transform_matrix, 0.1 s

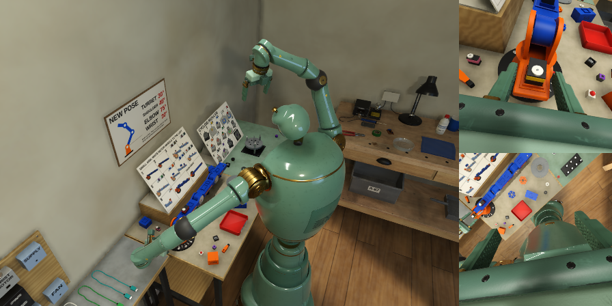R 301 34 718, 19 0 -98, 0 -100 0, 110. L 284 552 100, 45 -78 -44, -86 -50 -1, 53. Base. Camera -657 821 1354, 65 -44 -62, -56 -83 -1
right matrix: 0.981 0.000 0.193 0.301 -0.001 -1.000 0.002 0.034 0.193 -0.002 -0.981 0.718; gripper: 0.110
left matrix: 0.214 -0.864 0.455 0.284 -0.381 -0.503 -0.776 0.552 0.899 -0.007 -0.437 0.100; gripper: 0.053
base: 0.000 0.000 0.000

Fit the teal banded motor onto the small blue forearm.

right matrix: 0.981 0.000 0.193 0.301 -0.001 -1.000 0.003 0.034 0.193 -0.003 -0.981 0.718
left matrix: 0.214 -0.864 0.455 0.284 -0.381 -0.503 -0.776 0.551 0.899 -0.008 -0.437 0.117
